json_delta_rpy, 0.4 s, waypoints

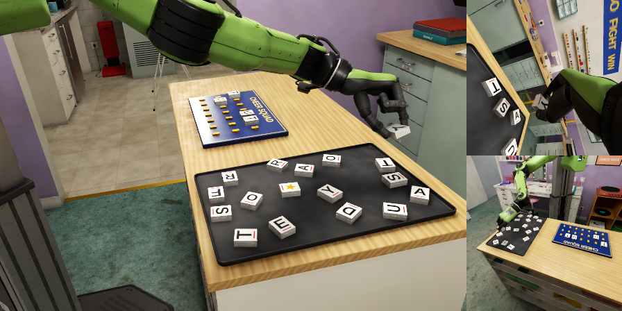R 360 -728 1017, -22 -60 -77, 75 -61 26, 15, tips 15 26 124, 16 68 125, 7 44 63, -10 44 56. Base. Camera -370 -844 1344, 72 50 -48, 54 -84 -7

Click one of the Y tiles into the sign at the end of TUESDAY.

{"arm": {"position": {"x": 21.3, "y": 112.0, "z": -22.4}, "rotation": {"roll": 4.9, "pitch": 8.4, "yaw": 28.6}, "grip": 0.00, "thumb": {"thumb_x": 1.7, "thumb_y": 17.2, "thumb_z": -4.6}, "index": {"index_x": 2.0, "index_y": -16.9, "index_z": -5.0}, "middle": {"middle_x": 0.0, "middle_y": 0.1, "middle_z": -0.1}, "ring": {"ring_x": 0.0, "ring_y": -0.3, "ring_z": 0.2}}}
